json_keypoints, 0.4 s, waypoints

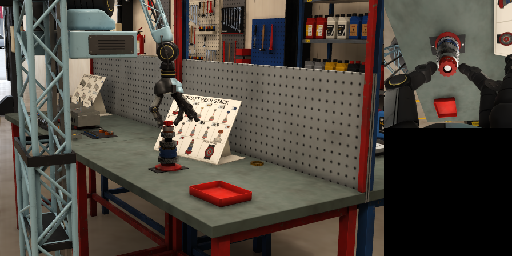R 453 321 203, 0 0 -100, 100 1 0, 44, tips 0 -35 176, 30 115 165, 0 33 178, -30 114 165. Camera -356 -1657 544, 41 89 -17, 91 -42 1
{"arm": {"points": [453.0, 321.3, 323.4, 420.7, 320.8, 203.5, 485.1, 321.2, 203.4], "thumb": [0.0, -35.2, 175.7], "index": [30.3, 114.6, 165.0], "middle": [0.0, 32.5, 178.3], "ring": [-30.3, 114.1, 165.3]}}

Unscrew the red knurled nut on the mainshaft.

{"arm": {"points": [452.3, 321.0, 324.0, 431.5, 336.7, 204.0, 473.0, 304.4, 204.1], "thumb": [0.0, -28.8, 175.8], "index": [30.3, 124.4, 156.4], "middle": [0.0, 26.3, 178.3], "ring": [-30.3, 124.3, 156.7]}}
